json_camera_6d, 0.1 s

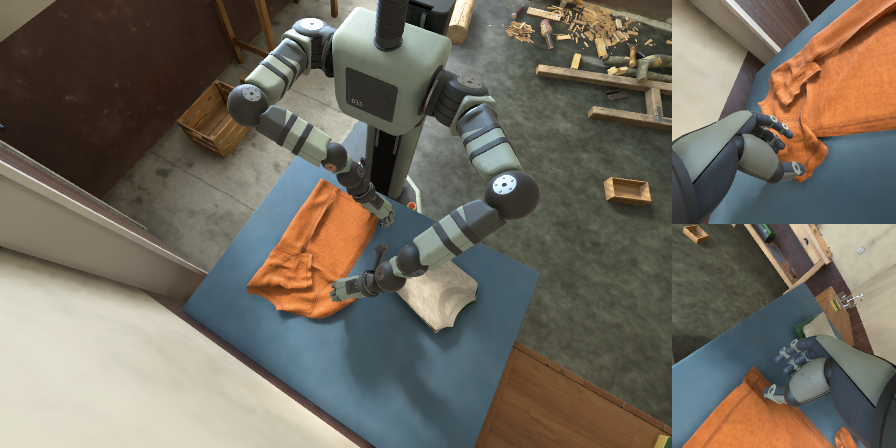R 131 -27 956, 4 37 93, 85 47 -22, 31, tips 10 17 105, 22 62 105, 1 60 105, -11 59 102. L 31 183 879, 3 37 93, 99 -12 2, 32, tips 9 -17 105, 22 -63 105, 1 -60 105, -11 -61 102. Base. Camera 1748, -5 -37 -93
{"right": {"position": [0.131, -0.027, 0.956], "rotation": [0.519, -0.799, 0.303, 0.854, 0.470, -0.222], "gripper": 0.031, "thumb": [0.010, 0.017, 0.105], "index": [0.022, 0.062, 0.105], "middle": [0.001, 0.060, 0.105], "ring": [-0.011, 0.059, 0.102]}, "left": {"position": [0.031, 0.183, 0.879], "rotation": [-0.115, -0.921, 0.372, 0.993, -0.116, 0.019], "gripper": 0.032, "thumb": [0.009, -0.017, 0.105], "index": [0.022, -0.063, 0.105], "middle": [0.001, -0.060, 0.105], "ring": [-0.011, -0.061, 0.102]}, "base": [0.000, 0.000, 0.000]}

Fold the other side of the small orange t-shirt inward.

{"right": {"position": [0.131, -0.027, 0.955], "rotation": [0.519, -0.799, 0.303, 0.854, 0.470, -0.222], "gripper": 0.040, "thumb": [0.010, 0.013, 0.105], "index": [0.020, 0.065, 0.105], "middle": [0.000, 0.065, 0.105], "ring": [-0.011, 0.065, 0.102]}, "left": {"position": [0.031, 0.183, 0.879], "rotation": [-0.114, -0.921, 0.372, 0.993, -0.116, 0.019], "gripper": 0.042, "thumb": [0.010, -0.012, 0.105], "index": [0.020, -0.067, 0.106], "middle": [0.001, -0.066, 0.105], "ring": [-0.011, -0.067, 0.102]}, "base": [0.000, 0.000, 0.000]}
